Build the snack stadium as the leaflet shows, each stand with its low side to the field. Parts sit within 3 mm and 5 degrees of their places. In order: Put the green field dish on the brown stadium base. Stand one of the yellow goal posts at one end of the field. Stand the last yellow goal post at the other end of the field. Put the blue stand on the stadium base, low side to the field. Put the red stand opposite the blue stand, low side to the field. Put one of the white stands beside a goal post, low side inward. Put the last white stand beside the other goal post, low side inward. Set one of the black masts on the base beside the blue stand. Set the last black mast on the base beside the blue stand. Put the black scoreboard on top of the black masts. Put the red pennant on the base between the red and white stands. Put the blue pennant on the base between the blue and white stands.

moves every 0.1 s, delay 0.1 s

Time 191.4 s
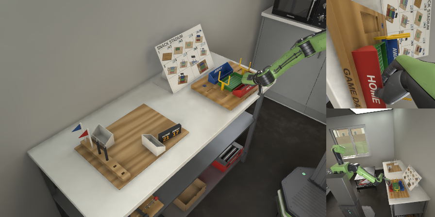C541 R630747588541571557417504556000t516540623i521552625m504550624r488547621e690685583

hold
R500500499t501526487i498481490m501490494
Rt500509496i499493497m500496498
Rt500499500i500501500m500501500r500501500
Rt500498500i500502500m498502500r500503500
Rt500498500i500503500m499503500r500504500
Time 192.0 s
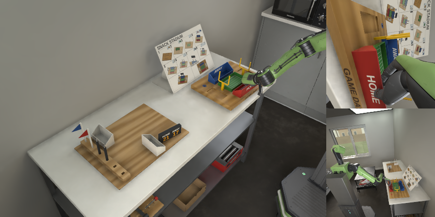C541 R630747588541571556417504556000t517539623i521553625m505551625r488547621e690685583

Rt500497500i500504500m499504500r500505500
Rt499493500i500508500m500509500r500514501
Rt499495501r500512500
Ri500504500m500506501
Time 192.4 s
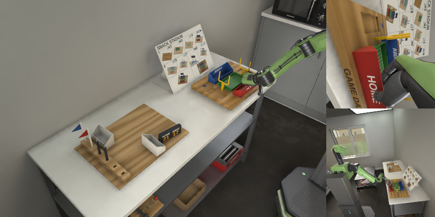C541 R630747587541571556417504556008t516534623i521559625m504557624r488555622e690685583

hold
hold
R500494499501500499500
R500487500503499499500
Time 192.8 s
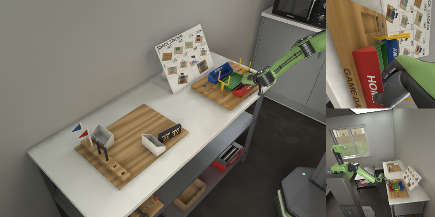C541 R630747588542571557417504556016t515531624i521563625m504562625r488563621e690685583

R497480502504498499500
R493477507505497499500
R481481517505492502500
R470487526504487505500
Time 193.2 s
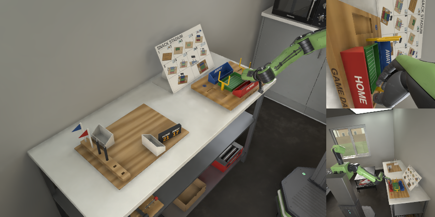C541 R628739590540567563415501553016t515531624i521563625m504562625r488563621e688682585

R464489530503484506500
R463488529503483505500
R464486525502483505500
R465484521502483504500
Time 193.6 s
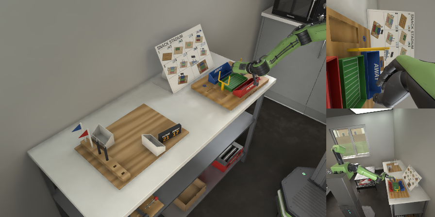C541 R612734602519566572405493531016t515531624i521563625m504562625r488563621e685672591

R465483517502482503500
R467483514502482502500
R471484511502484502500
R476485507501486501500
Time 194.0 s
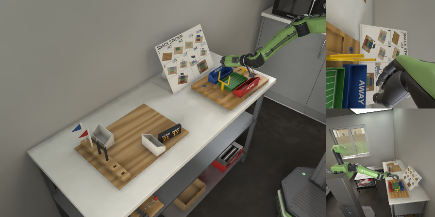C541 R596727609497564576401489506016t515531624i521563625m504562625r488563621e681661596

R486490503501492501500
R496496500500497500500
hold
R500499500500500500500
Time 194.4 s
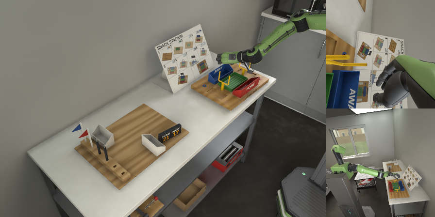C541 R591724610489564576401488496016t515531624i521563625m504562625r488563621e679655597

hold
R501500500
B506500500
B515500500
B527500500
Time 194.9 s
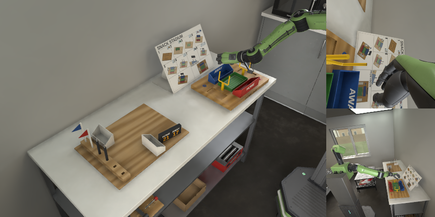C541 R591724611489564576401488496016t515531624i521563625m504562625r488563621e679655597

B537500501
B547500501
B555500501
R499500499 B561500501
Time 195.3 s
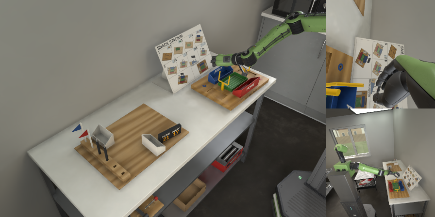C541 R580724602489564576401488497016t515531624i521563625m504562625r488563621e668655588

B565500500
B567500499
B568500498
B567500498
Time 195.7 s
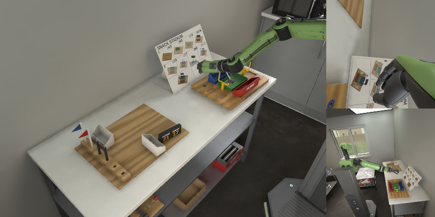C541 R559724586490564576401488497016t515531624i521563625m504562625r488563621e646655571

B564500498
B559500498
B552500499
B544500499
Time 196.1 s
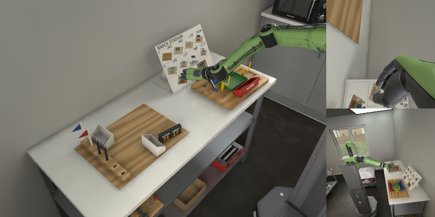C541 R537724569490564577401488497016t515531624i521563625m504562625r488563621e625655555

B535500499
B524500499
B513500500
B504500503
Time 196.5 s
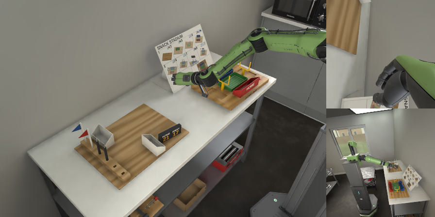C541 R525724560490564577401488498016t515531624i521563625m504562625r488563621e613655545

B499500513
B499500528
R499499498 B500500545
B500500558
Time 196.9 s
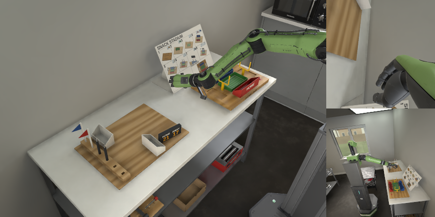C541 R521724553487564576401488494016t515531624i521563625m504562625r488563621e609655541

R498500496 B500500566
B500500571
B500500573
R501499499 B500500571
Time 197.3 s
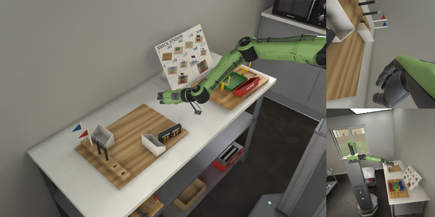C541 R505724518473564572404488475016t515531624i521563625m504562625r488563621e594655523

B501500564
B501500553
R500500501 B500500540
R501500503 B500500525
